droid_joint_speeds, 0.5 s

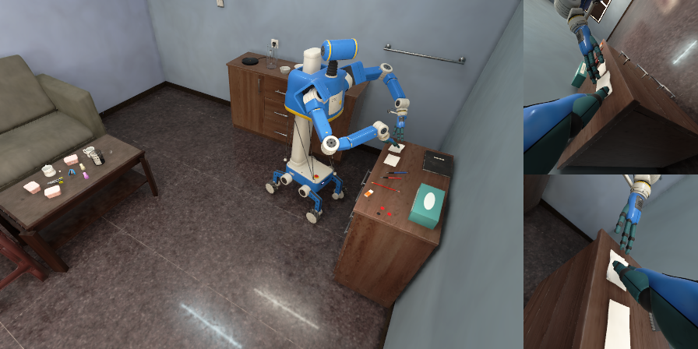R joints 48 33 -46 104 53 -70 -14, 554 6 299, 22 -13 -97, 29 95 -6, 29, tips 55 104 74, 27 143 97, 5 153 102. L joints 35 86 -53 115 89 -31 -34, 521 282 287, 25 7 -97, -47 88 -6, 29, tips 55 -104 75, 27 -142 99, 4 -153 102. Torso joints 507. Base. Camera 998 -1588 1427, -52 52 -68, 71 71 1

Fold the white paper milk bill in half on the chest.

[0.00, -0.01, 0.00, -0.01, 0.00, 0.00, 0.00, 0.70, 0.000, 0.000, 0.000, -0.001, 0.002, -0.001, 0.000, 0.000, 0.000, 0.00, 0.00, 0.00, -0.01, 0.02, 0.00, -0.02, 0.72, 0.000, 0.000, 0.000, -0.001, 0.006, 0.005, 0.000, 0.000, 0.000, 0.000, 0.000, 0.000, 0.000]
